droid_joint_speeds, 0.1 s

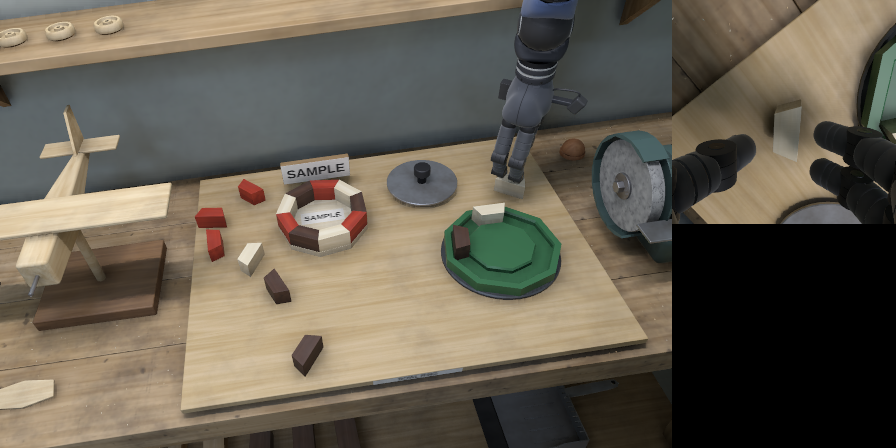R joints 124 47 -128 110 -70 13 19, 743 -347 100, 7 -2 -100, -63 77 -6, 41, tips 0 -33 177, 15 31 178, -15 31 178. Torso joints 648. Base. Camera 60 167 737, 70 -17 -69, -31 -95 -8

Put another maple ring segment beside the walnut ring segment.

[-0.09, 0.00, -0.01, -0.01, 0.05, -0.07, 0.00, 0.75, 0.000, 0.029, 0.001, 0.000, -0.029, 0.001, 0.000, -0.029, 0.001, -0.001, 0.000, 0.000, 0.00]
